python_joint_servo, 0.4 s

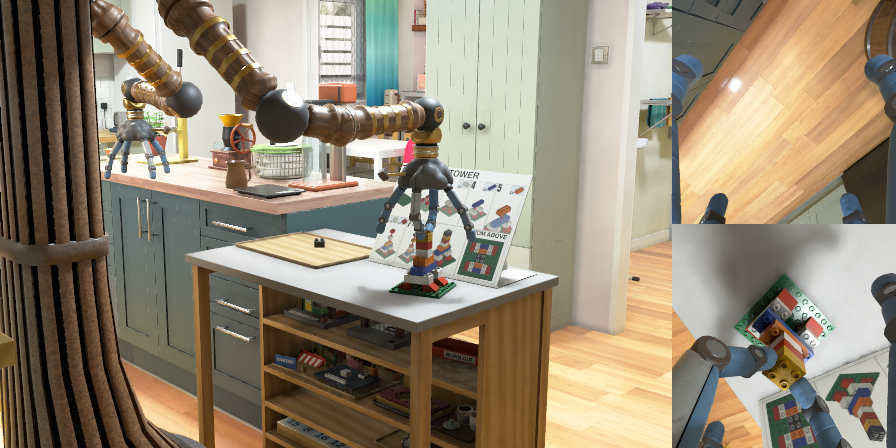R joints 78 46 -82 86 45 -93 -20, 602 -556 143, -1 0 -100, 92 40 -1, 26, tips 0 -23 177, 116 0 177, 0 22 176, -116 0 177. L joints -3 47 86 97 -48 -98 1, 454 675 187, 0 0 -100, 0 -100 0, 195, tips 0 110 179, 110 0 179, 0 -110 179, -110 0 179. Torso joints 567. Base. Camera -770 -1884 529, 62 76 -19, 77 -64 0
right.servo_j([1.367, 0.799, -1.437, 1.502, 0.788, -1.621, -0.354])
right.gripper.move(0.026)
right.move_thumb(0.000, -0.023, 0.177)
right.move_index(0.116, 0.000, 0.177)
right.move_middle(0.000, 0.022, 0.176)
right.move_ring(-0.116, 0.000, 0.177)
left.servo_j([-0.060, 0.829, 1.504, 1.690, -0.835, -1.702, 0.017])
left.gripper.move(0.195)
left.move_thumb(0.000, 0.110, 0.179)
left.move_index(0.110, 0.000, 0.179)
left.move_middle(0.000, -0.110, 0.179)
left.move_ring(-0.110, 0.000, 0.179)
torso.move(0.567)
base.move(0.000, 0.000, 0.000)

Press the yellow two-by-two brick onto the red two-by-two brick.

right.servo_j([1.374, 0.799, -1.436, 1.514, 0.790, -1.628, -0.353])
right.gripper.move(0.029)
right.move_thumb(0.000, -0.025, 0.177)
right.move_middle(0.000, 0.025, 0.176)
left.servo_j([-0.060, 0.829, 1.504, 1.695, -0.834, -1.704, 0.013])
